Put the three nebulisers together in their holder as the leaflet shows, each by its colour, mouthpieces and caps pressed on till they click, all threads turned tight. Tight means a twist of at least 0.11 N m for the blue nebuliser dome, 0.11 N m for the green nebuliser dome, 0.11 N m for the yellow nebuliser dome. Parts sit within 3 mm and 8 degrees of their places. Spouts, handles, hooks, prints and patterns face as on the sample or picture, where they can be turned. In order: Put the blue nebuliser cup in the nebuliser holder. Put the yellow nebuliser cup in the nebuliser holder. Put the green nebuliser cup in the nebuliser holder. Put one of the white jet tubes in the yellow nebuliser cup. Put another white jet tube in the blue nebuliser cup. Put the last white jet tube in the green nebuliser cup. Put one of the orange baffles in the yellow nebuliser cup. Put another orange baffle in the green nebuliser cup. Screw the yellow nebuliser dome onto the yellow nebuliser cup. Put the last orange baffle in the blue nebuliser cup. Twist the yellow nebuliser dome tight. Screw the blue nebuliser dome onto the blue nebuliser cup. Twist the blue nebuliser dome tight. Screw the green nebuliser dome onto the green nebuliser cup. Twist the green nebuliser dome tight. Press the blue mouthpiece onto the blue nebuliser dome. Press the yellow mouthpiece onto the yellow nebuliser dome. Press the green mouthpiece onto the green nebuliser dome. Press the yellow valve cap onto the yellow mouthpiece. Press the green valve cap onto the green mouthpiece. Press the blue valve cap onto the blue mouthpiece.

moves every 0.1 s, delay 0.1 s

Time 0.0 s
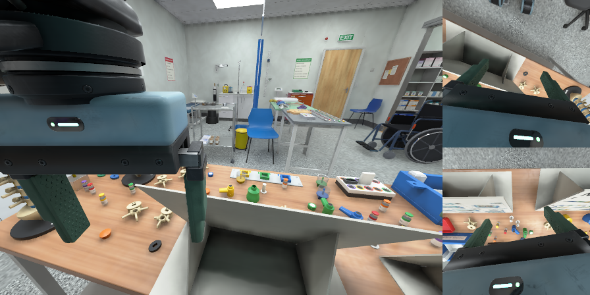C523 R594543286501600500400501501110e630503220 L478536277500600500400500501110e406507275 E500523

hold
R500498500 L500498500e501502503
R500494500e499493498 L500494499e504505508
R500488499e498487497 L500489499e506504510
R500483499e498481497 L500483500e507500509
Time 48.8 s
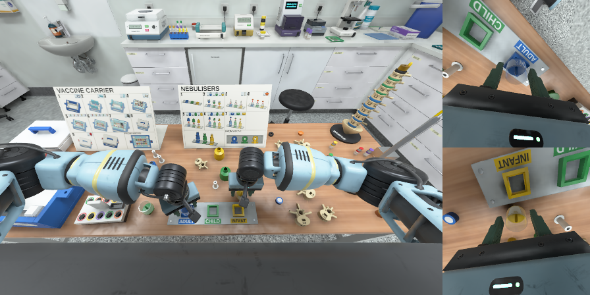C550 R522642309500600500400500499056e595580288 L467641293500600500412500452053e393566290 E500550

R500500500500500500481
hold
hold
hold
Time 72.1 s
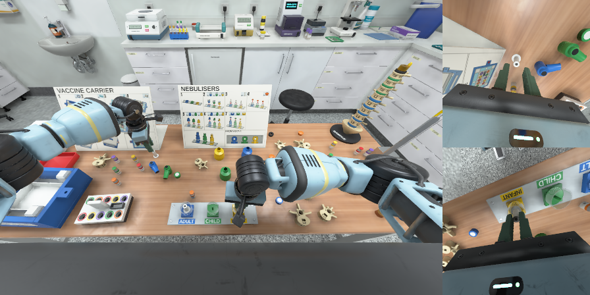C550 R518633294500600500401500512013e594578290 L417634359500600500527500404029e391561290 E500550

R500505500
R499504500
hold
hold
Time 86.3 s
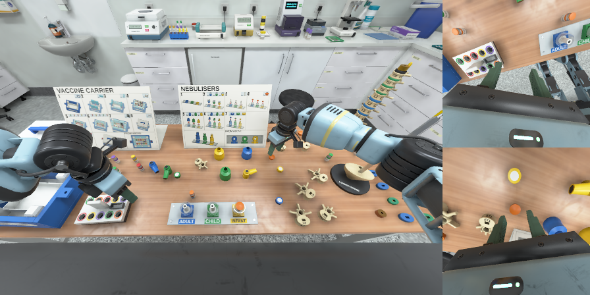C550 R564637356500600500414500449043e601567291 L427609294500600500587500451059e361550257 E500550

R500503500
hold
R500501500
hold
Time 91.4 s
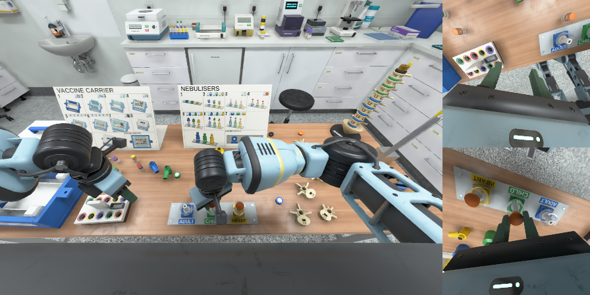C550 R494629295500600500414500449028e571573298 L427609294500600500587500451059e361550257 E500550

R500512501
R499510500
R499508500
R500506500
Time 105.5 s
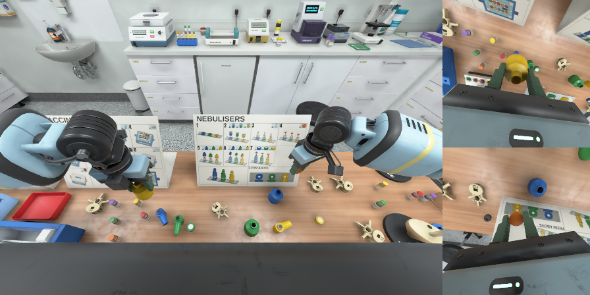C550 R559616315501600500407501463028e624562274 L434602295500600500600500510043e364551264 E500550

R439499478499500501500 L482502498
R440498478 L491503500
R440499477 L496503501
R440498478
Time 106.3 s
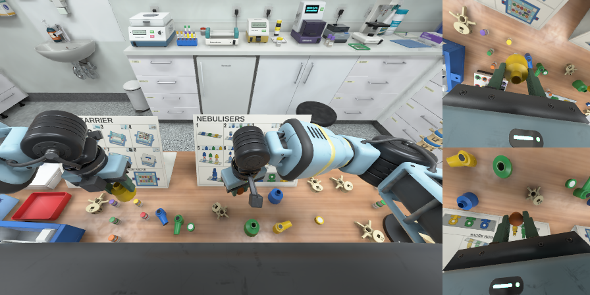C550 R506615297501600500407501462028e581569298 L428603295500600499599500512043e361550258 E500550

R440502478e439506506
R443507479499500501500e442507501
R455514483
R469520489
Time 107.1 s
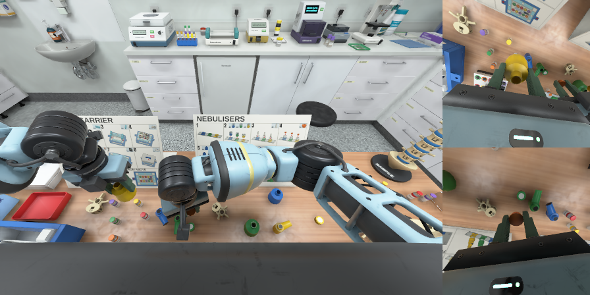C550 R478624287500600500407500462028e553575298 L428603295500600500599500512043e361551258 E500550

R500501500
hold
R501501500
hold
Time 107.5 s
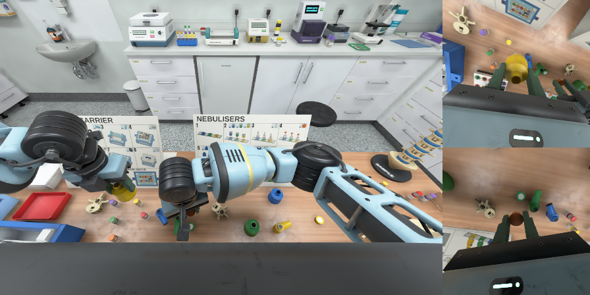C550 R478625287500600500407500462028e553575298 L428603295500600500599500512043e361551258 E500550

hold
hold
B496499500
B487496500
B473491499
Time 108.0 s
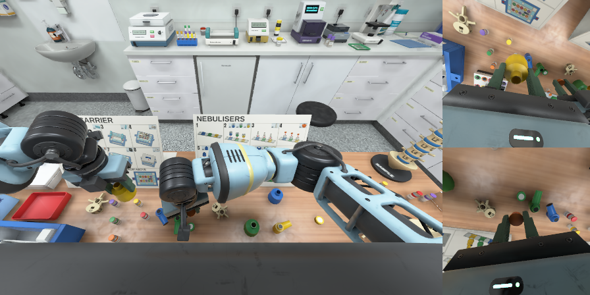C550 R478625287500600499407500462028e554575296 L428603294500600499599500512043e362550257 E500550

L501499496501499500500 B460487499
B450484498
B444482498
B443482498
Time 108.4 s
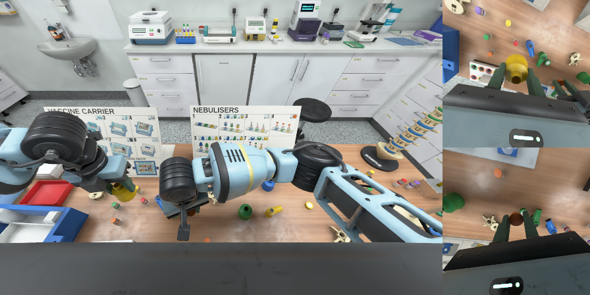C550 R478625287500600500407500462028e554575294 L428603294500600500599500513043e362551255 E500550

B447483499
B455486499
B465489499
B478493499
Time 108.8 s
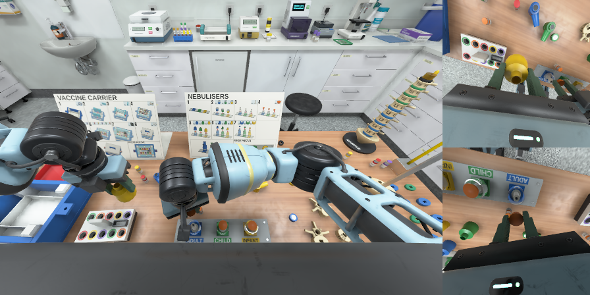C550 R478625288500600500407500462028e553575297 L428603295500600500599500513043e361551257 E500550

hold
hold
hold
hold
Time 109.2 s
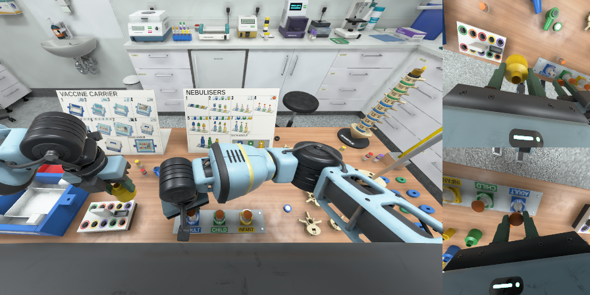C550 R478625287500600500407500462028e553575297 L428603294500600500599500513043e361551258 E500550

hold
hold
hold
L500500501
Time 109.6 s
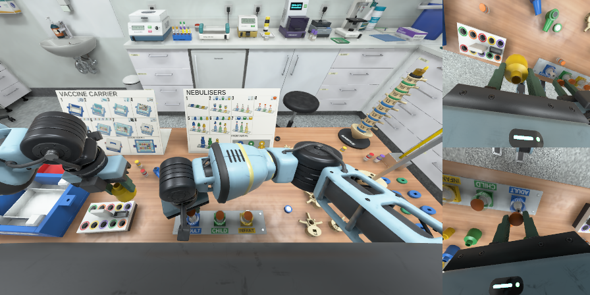C550 R478625287500600500407500462028e553575298 L428603295500600500599500513043e361551258 E500550

hold
hold
R498506500
R496513500
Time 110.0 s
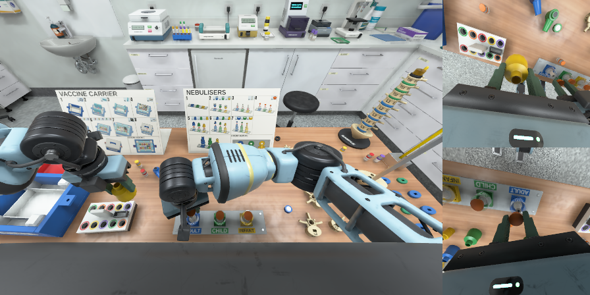C550 R478625287500600500407500462028e553576297 L428603295500600500599500513043e361551258 E500550

R496515500
R497514500
R499512500
R500510500
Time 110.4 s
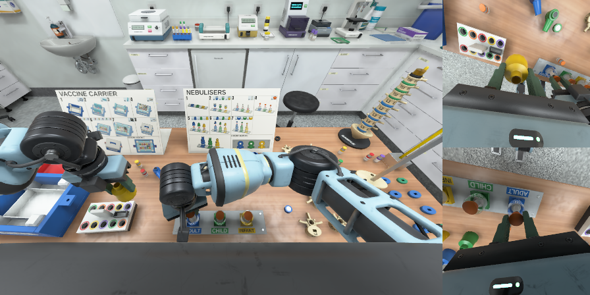C550 R476631287500600500407500462028e552579296 L428603295500600500599500513043e361551258 E500550

R500507500
R500506500
R500505500
R500504500
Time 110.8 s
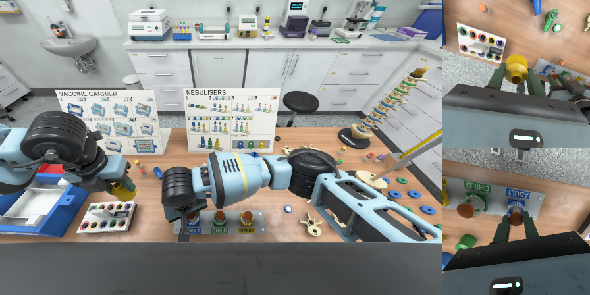C550 R476634287500600500407500462028e552580295 L428603295500600500599500513043e361551258 E500550

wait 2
R500500500
hold
R500500500500500500512
hold
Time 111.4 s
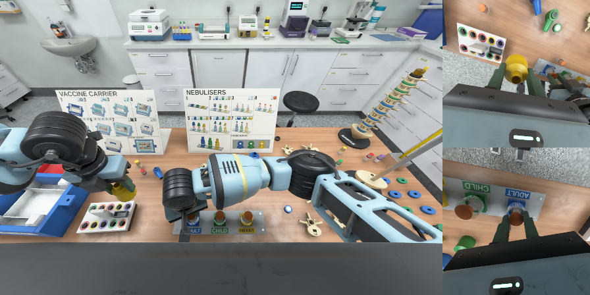C550 R476635287500600500407500462029e552580295 L428603295500600500599500513043e361551258 E500550

hold
hold
R500499500
R500492500
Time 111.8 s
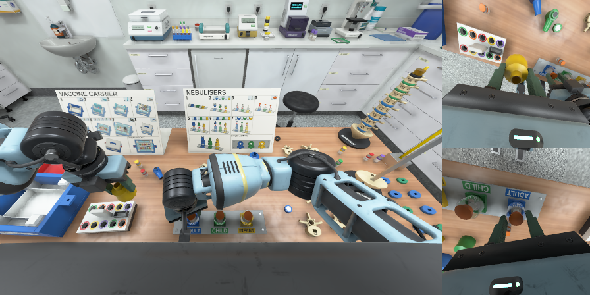C550 R476635287500600500407500462040e552580295 L428603295500600500599500513043e361551258 E500550

R501482501
R507469507500498500500
R515462517501495500519 L501500500
R526472529501487500500 L508501499
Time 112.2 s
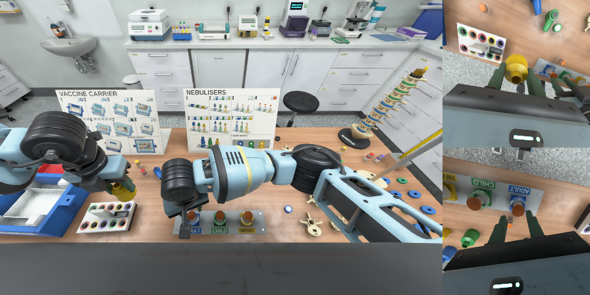C550 R480623291500600500409500459042e555574298 L428603295500600500599500513043e361551258 E500550

R536487539500478500500e537479509 L519503498
R539498543500469500500 L535505496
R539503543501462500500 L548507494
R539505542501459499500e534483500 L556508493
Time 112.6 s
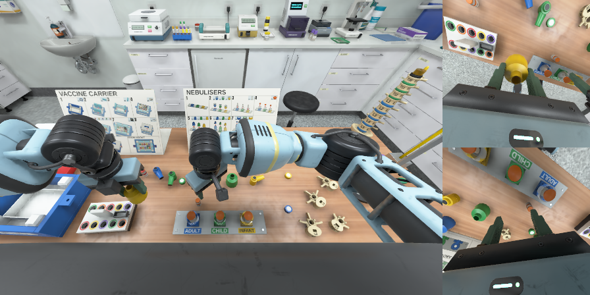C550 R496620308499600500435499424059e572567300 L442605293500600500599500513043e369554270 E500550

R538505542501459499500e530481500 L559508493
R537504542501459500500 L560509493
R537505541501459500500 L559509492e557512541
R536504540502460500500 L558507492500499500500e558509535
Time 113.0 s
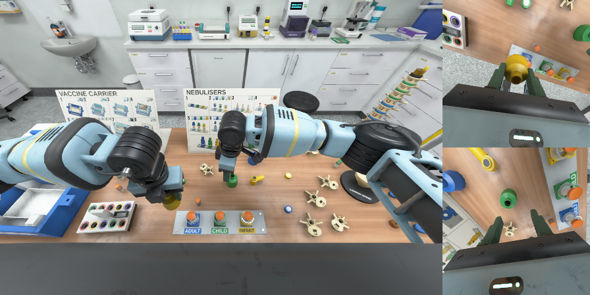C550 R512621326500600499489499401059e584561299 L468609290500600500599500513043e392560290 E500550

R537504541502460500500 L558508493e561511528
R536505540501461500500 L558509493e561511522
R536506541501461500500 L558509492e561509516
R534508538501465500500 L558508493
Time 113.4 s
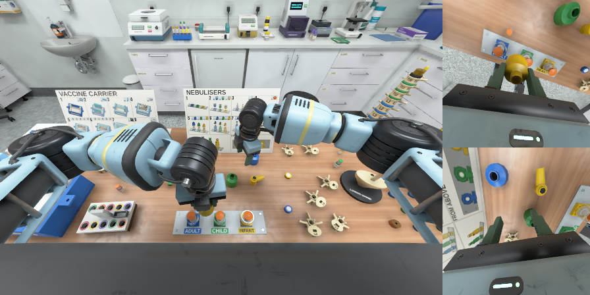C550 R529624343499600499546500411059e590559298 L493613287500600500599500514043e419565300 E500550

R529508532501472499500 L560508493
R521510523501480499500 L558510493
R512509514501489500500 L546511494
R505507506 L531511496
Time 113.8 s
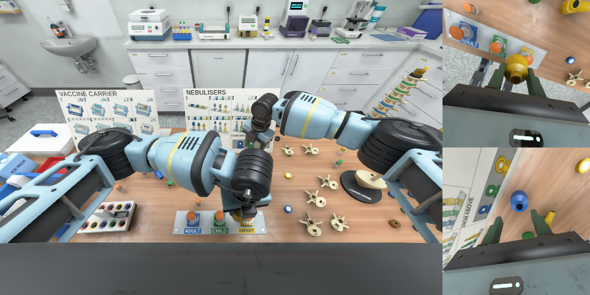C550 R539628354500600500571500430059e589560298 L518618283500600500599500514043e443568301 E500550

L516509498
R499502500 L506507499
L501504500
R500501500 L500502500
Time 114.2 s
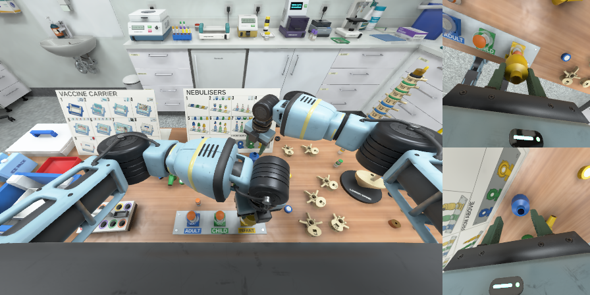C550 R539629354500600500571500430059e589560298 L522620283500600500599500514043e447570300 E500550

L500501500
hold
hold
L499505505
L498511509
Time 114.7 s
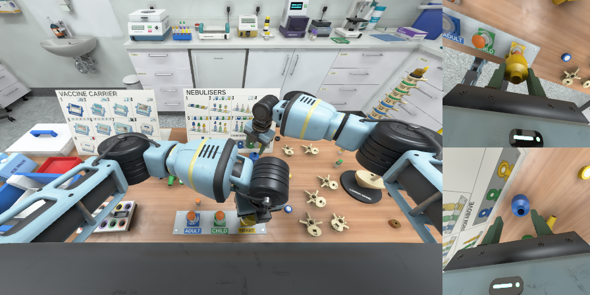C550 R539629354500600500571500430059e589560298 L522621284500600500599500514043e447570300 E500550

L498514507
L500514503
L500512502
L500510501
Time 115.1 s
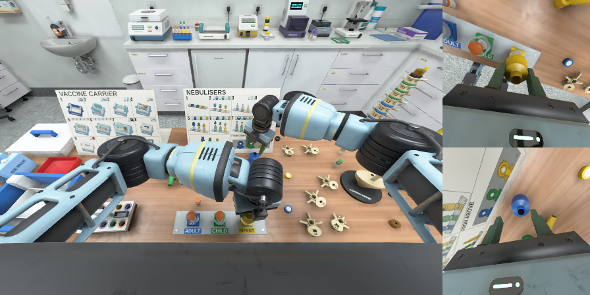C550 R539629354500600500571500430059e589560298 L521627286500600500599500514043e446573299 E500550

L500508500
L500506500
L500504500
L500504500
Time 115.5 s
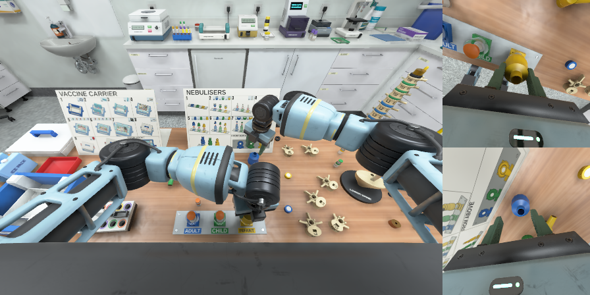C550 R539629354500600500571500430059e589560298 L521630286500600500599500514043e446574299 E500550

hold
hold
L500501500500513500505
L500502500500529500500
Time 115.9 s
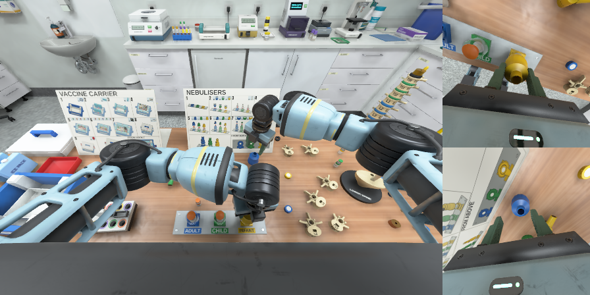C550 R539629354500600500571500430059e589560298 L521630286500600500600500507043e446574299 E500550

L500502500500541500500
L500502500500547500500
L500502500500551500500
L500502500500552501500
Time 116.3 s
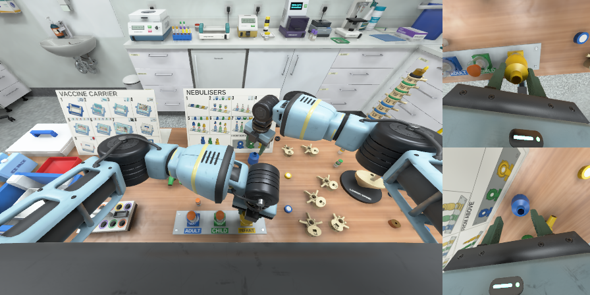C550 R539629354500600500571500430059e589560298 L521630286501600500588499452043e446569301 E500550

L499502500500552501500e504485504
L499502500501551500500
L499502500501552500500
L499502501500552501500
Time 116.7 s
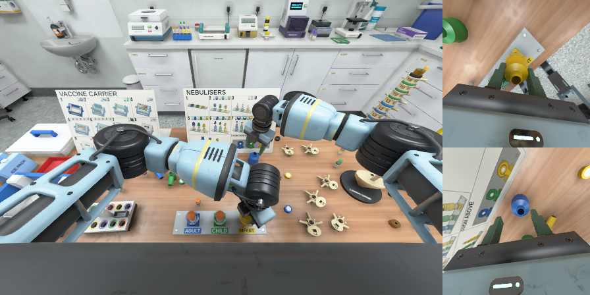C550 R539629354500600500571500430059e589560298 L521630286501600500530500404043e447563302 E500550

L499502501500552501500
L499502501500551500500
L499502501501552500500
L500502501501552500500
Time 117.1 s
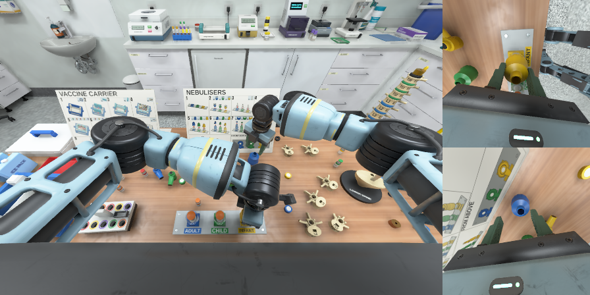C550 R539629354500600500571500430059e589560298 L521631286500600500446500416043e448559303 E500550

L500502501500551500500
L500502502500551500500
L500502501501552500500e504489501
L500502501501552500500
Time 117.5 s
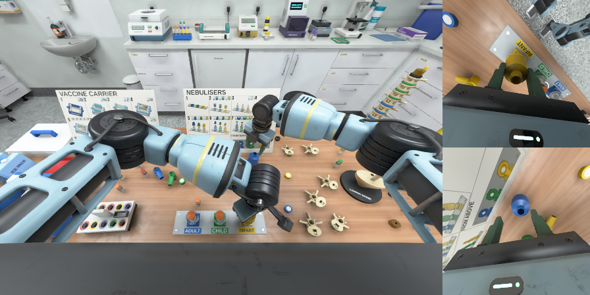C550 R539629354500600500571500430059e589560298 L521631286500600500403500476043e450555303 E500550

L500502501500552500500
L500502501500551500500
L500502501500552500500
L500502501500552500500
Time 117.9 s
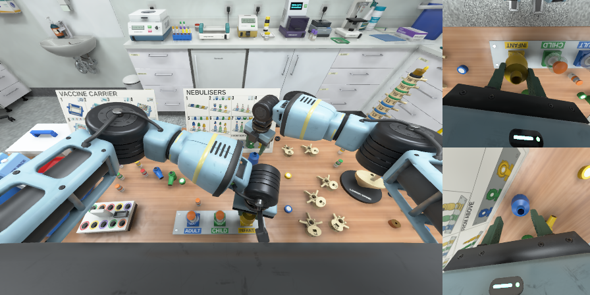C550 R539629354500600500571500430059e589560298 L521631286500600500409500542043e451553303 E500550

L500502501501551500500
L500502501501551500500
L500502501501551500500
L500502501500548500511e504492500
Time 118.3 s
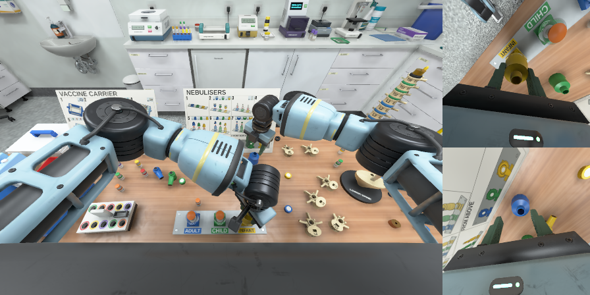C550 R539629354500600500571500430059e589560298 L521631286500600500463501593043e451550304 E500550

L500502501500531501500
hold
L500500500501502500500
L499500501501498500500
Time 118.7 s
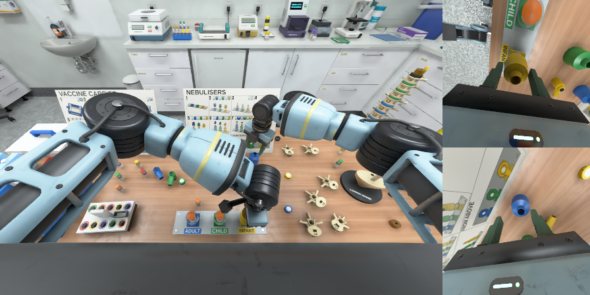C550 R539628354500600500571500430059e589560298 L521631286500600500499500600054e452549303 E500550

L500500501500486500500
L500500500500472500500
L500500500500460500500
L500500500500451500500
